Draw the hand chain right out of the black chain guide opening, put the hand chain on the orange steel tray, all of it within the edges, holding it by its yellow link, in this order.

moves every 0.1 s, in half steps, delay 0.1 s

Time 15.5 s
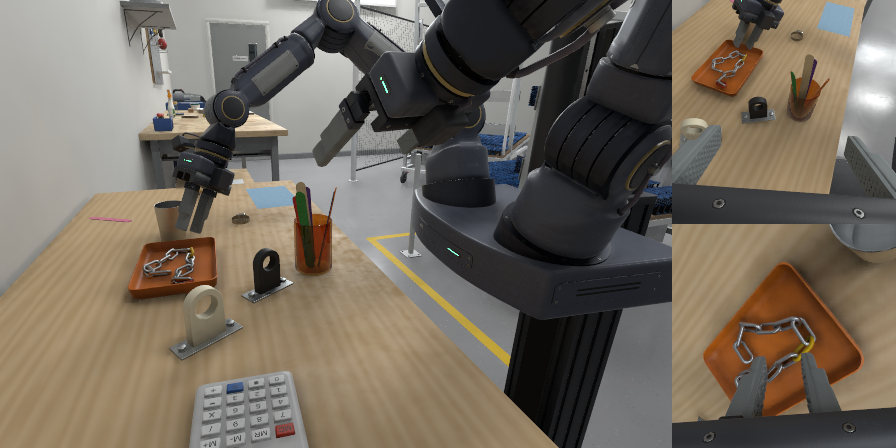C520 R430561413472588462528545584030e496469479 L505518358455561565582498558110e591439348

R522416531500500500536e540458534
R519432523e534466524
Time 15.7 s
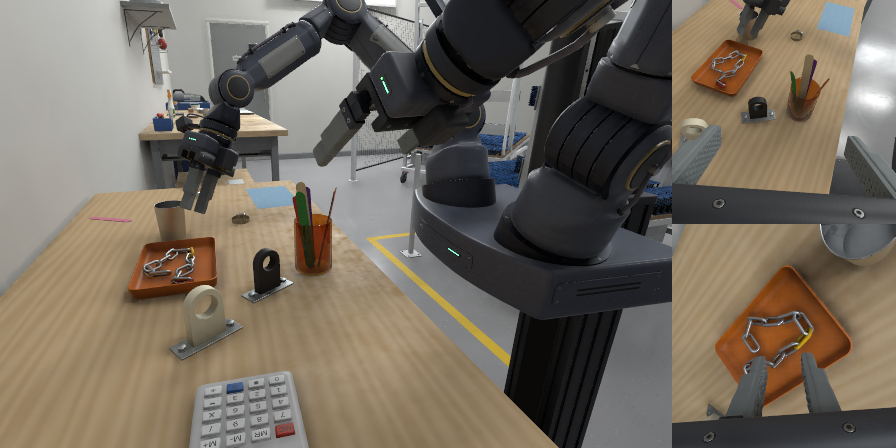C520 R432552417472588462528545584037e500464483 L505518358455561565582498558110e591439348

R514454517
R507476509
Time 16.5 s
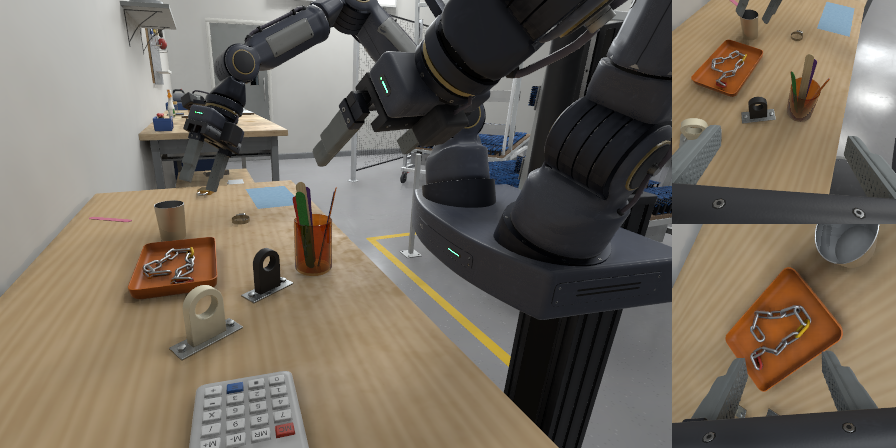C520 R434544420472588462528545585066e506458487 L505518358455561565582498558110e591439348

hold
hold
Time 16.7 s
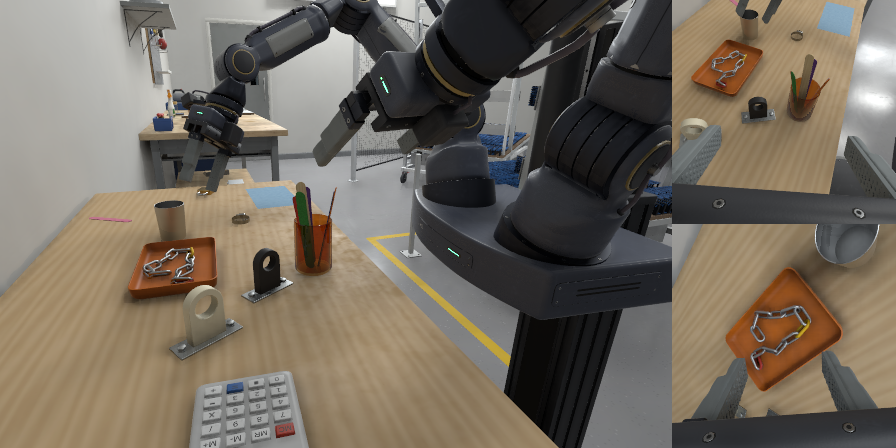C520 R434544420472588462528545585066e506458487 L505518358455561565582498558110e591439348

done
